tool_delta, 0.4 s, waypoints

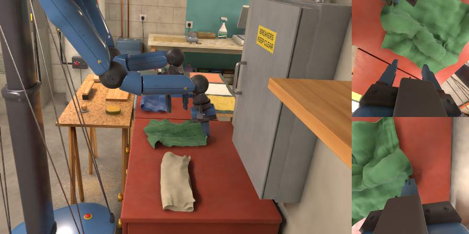R 162 577 1170, 24 97 10, 97 -24 3, 2. L 38 518 1290, 10 100 0, -92 9 -37, 66. Base. Camera 1530, 2 40 92, 100 -6 0

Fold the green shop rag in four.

R500499500500501499498 L504468509498499528496 B500500500
